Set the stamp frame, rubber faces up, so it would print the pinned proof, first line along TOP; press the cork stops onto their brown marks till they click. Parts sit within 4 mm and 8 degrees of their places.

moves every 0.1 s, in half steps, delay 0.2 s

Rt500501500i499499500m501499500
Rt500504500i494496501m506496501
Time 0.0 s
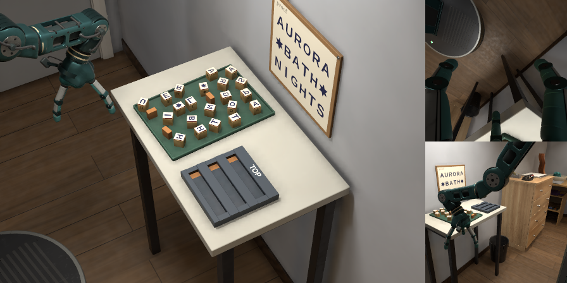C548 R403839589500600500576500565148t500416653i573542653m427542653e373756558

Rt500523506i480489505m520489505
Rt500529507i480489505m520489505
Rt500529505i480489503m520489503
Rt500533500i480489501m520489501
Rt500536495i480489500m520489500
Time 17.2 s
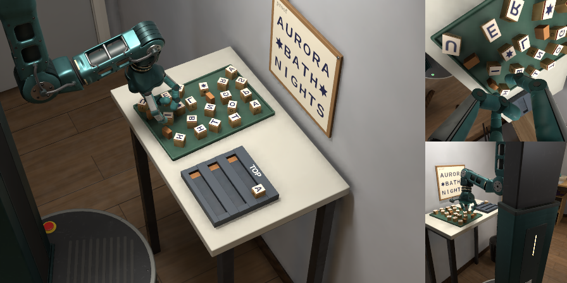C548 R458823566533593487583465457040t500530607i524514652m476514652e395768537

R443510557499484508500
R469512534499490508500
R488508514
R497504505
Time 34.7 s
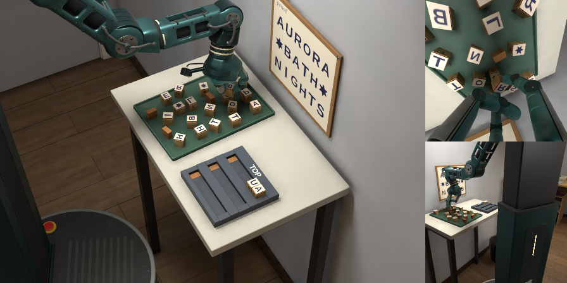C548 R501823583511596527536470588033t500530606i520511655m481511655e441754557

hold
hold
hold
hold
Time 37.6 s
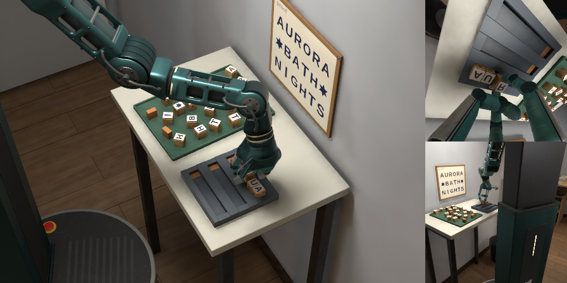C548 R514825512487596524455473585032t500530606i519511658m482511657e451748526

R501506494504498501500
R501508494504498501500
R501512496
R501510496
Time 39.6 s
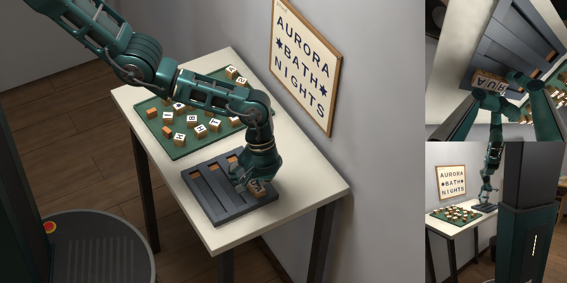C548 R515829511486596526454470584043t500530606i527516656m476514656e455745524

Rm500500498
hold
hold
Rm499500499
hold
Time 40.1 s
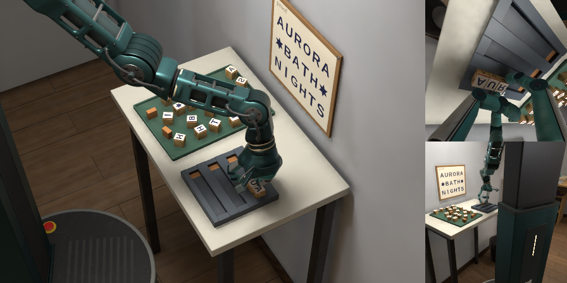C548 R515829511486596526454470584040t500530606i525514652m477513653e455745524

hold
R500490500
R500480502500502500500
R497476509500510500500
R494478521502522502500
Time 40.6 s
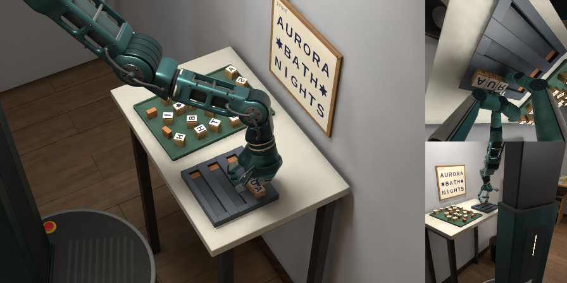C548 R515827511486596526454471584040t500530606i524514652m477514652e453746525

R486488545504548501500
R479496567506572501500
R474502584508590501500
R474502594510596500500
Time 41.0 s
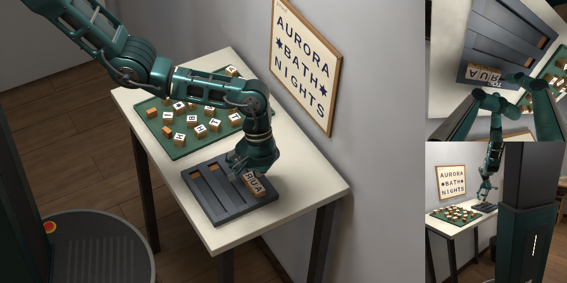C548 R514823516491595529471469591040t500530606i524514652m477514652e450749527

R473502598510598498500
R473502602510600498500
R476502604510600496500
R478502605509598494500
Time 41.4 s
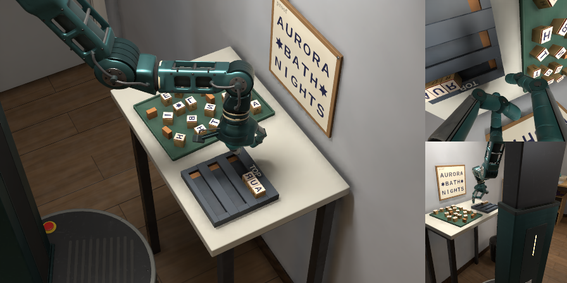C548 R508824535515593533535463586040t500530606i524514652m477514652e440757535

R479502603509596492500
R481502603507592493500
R485504598505586493500
R488506592503580493500
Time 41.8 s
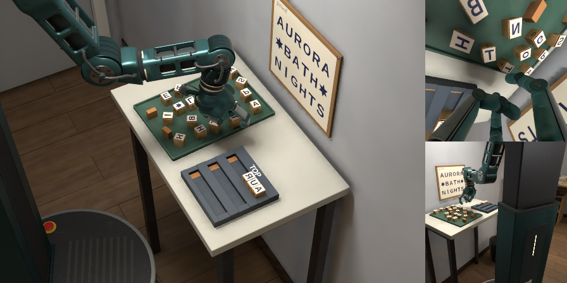C548 R504824557540590517581457539040t500530606i524514652m477514652e430762543

R492510568503560495500
R497512541504536497500
R501508516502516498500
R501502504
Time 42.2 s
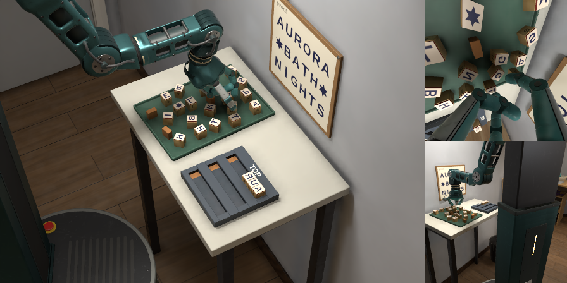C548 R501826575547588491587452486040t500530606i524514652m477514652e429761552

hold
hold
R500510500
R502518498502498500500
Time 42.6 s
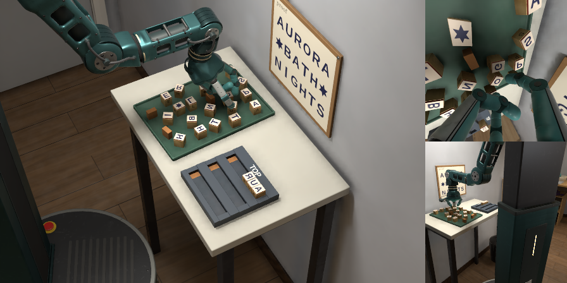C548 R501826577548587490586451482040t500530606i524514652m477514652e429761552

R502518498
R500514500
R500512500
R500510500
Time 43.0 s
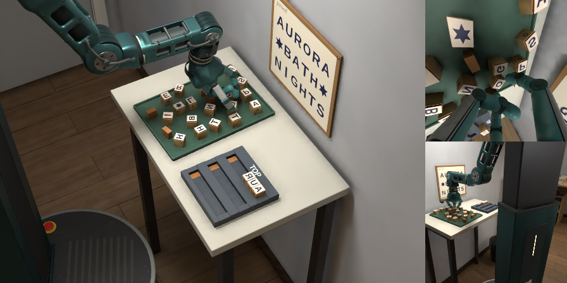C548 R501829576548587491586451482040t500530606i524514652m477514652e429761552

R500506500
R500504500
hold
R500502500
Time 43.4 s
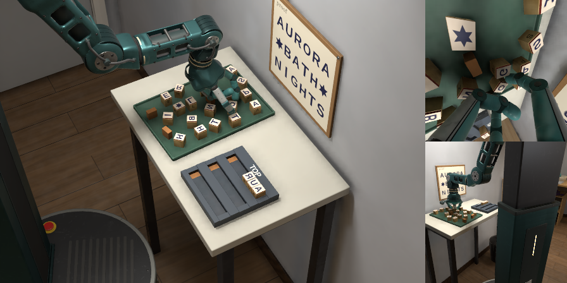C548 R501831576548587491586451483040t500530606i524514652m477514652e429761552

hold
hold
hold
Ri491495501m509495501
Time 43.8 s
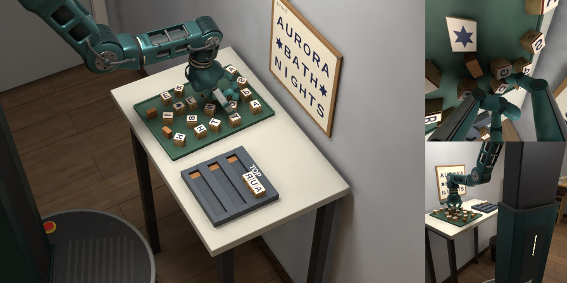C548 R501832576548587491586451483040t500530606i524514652m477514652e430761552

Ri492495501m508495501
Ri492495501m509495501
Ri491495500m510494499
Ri491495500m511494498
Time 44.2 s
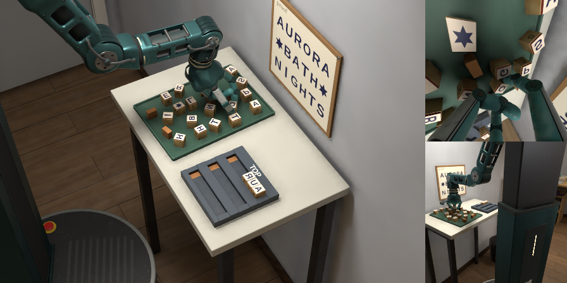C548 R501831576548587491586451483034t500530606i520512654m481511655e429761552

Ri490494499m513493497
Ri488493497
hold
R500504500
hold
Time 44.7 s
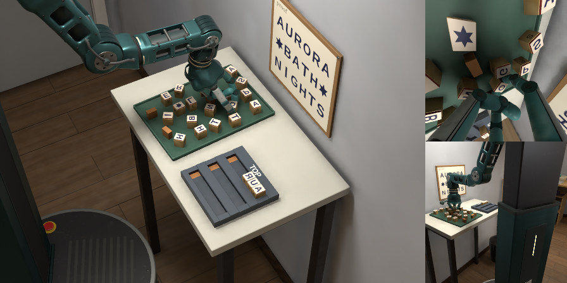C548 R501831576548587491585451483032t500530606i519511657m482510657e429761552

hold
R500494500
R500482500
R502468498500502502500
R500460490500506502500
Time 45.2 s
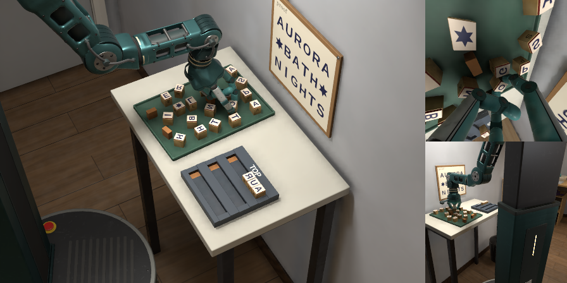C548 R501830576548587491586451483032t500530606i520511658m482510657e429761552

R504462467500516500500
R508472440500528500500
R511486413500542500500
R516496394500552502500
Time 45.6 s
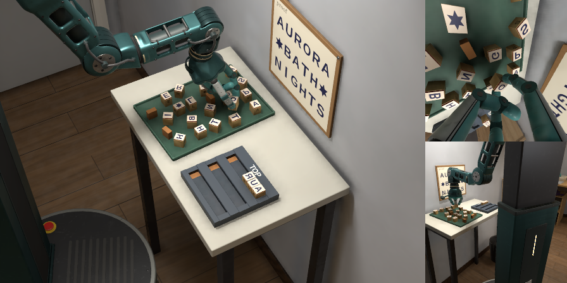C548 R502822571547588487584452475032t500530606i520511658m482510657e429761551

R518500381500556502500
R520498381500558500500
R518498383500558500500
R517500387500554500500
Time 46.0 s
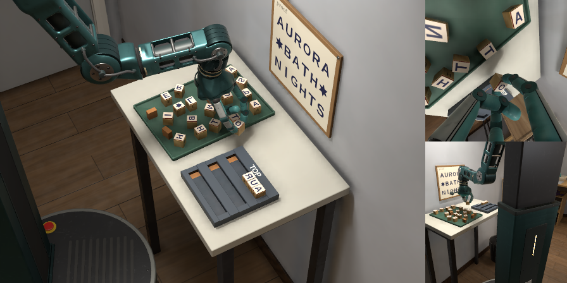C548 R505821548537588471569453445032t500530606i520511658m482510657e430761544

R512502408500542500500
R511502435500530500500
R506510466498516500500
R502520489498506500500
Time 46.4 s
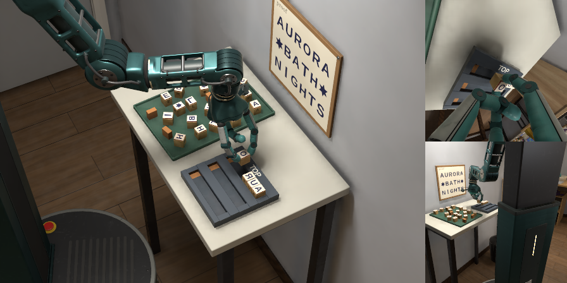C548 R508821526525589461545454424032t500530606i520511658m482510657e435759537

R500522500
R500518500
R500510500
R500504500
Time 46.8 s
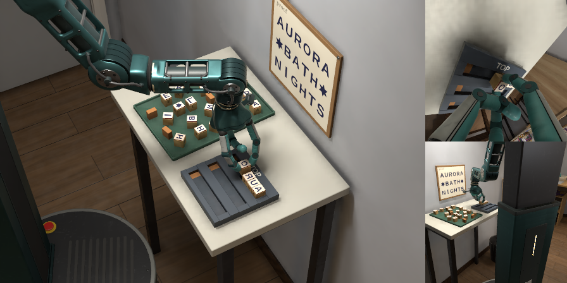C548 R509825523522588459542453422032t500530606i520511658m482510657e438758536

hold
hold
R498502500500498500500
R498504498500494500500
R500506498
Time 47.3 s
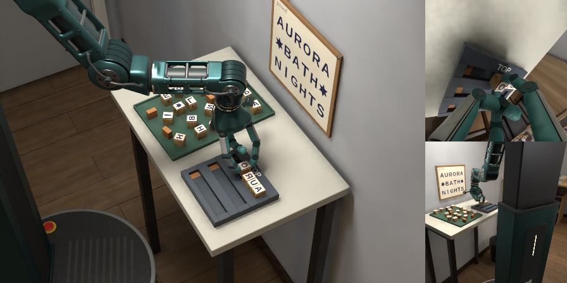C548 R509826523522588459542453422032t500530606i520511658m482510657e437758536

R502510498
R501510496
R501508496
R502506498
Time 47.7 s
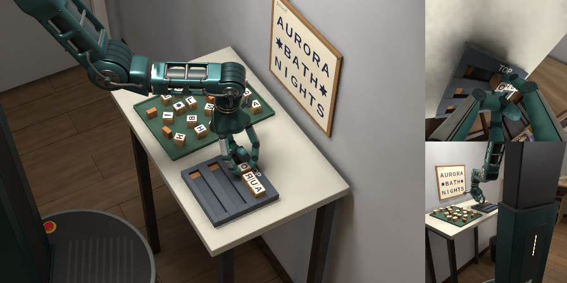C548 R508828522523588460544453423032t500530606i520511658m482510657e438758535

R502504498
hold
R500502500
hold
